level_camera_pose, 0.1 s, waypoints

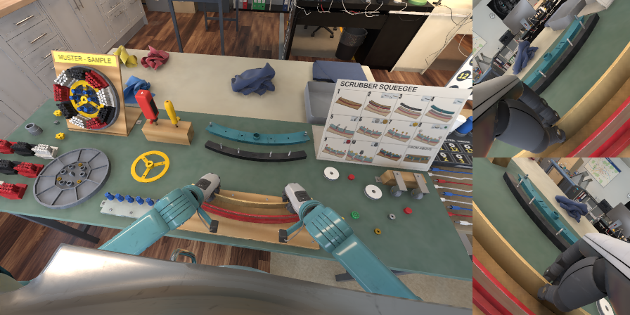R 162 590 237, -2 99 13, -9 -13 99, 0, tips 15 40 124, 21 53 125, 3 54 125. L -73 590 269, 4 99 12, -35 13 -93, 0, tips 15 -40 124, 21 -52 126, 5 -53 125. Base. Camera 651, 0 82 58, 100 0 0
R540648309498599513491487599000t500500500i500500500m500500500 L482648317504599512465513407000t500500500i500500500m500500500 B500500500

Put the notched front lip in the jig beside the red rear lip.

R540648309499599513492487599000t508542473i498471483m502484491 Lt507455470i496534479m501515491
